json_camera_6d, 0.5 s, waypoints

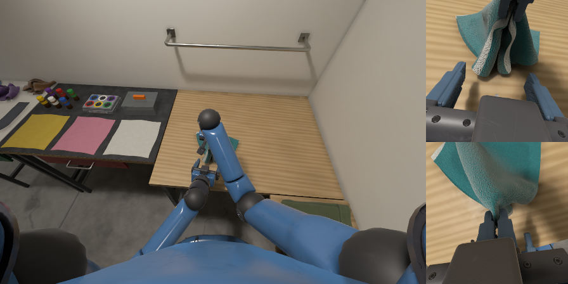R 0 7 774, 6 37 93, 97 21 -14, 9. L -19 104 785, 20 -43 88, 98 18 -13, 91. Base. Head 0 55. Camera 1412, 0 -58 -82
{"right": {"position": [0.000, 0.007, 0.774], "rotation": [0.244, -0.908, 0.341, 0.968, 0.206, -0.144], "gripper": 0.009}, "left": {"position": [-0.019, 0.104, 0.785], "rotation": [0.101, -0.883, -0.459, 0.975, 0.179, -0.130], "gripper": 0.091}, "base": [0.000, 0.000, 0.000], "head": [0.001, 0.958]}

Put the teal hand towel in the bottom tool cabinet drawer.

{"right": {"position": [0.000, 0.007, 0.774], "rotation": [0.244, -0.908, 0.341, 0.968, 0.207, -0.142], "gripper": 0.004}, "left": {"position": [-0.013, 0.083, 0.800], "rotation": [0.036, -0.891, -0.453, 0.996, 0.068, -0.053], "gripper": 0.085}, "base": [0.000, 0.000, 0.000], "head": [0.001, 0.957]}
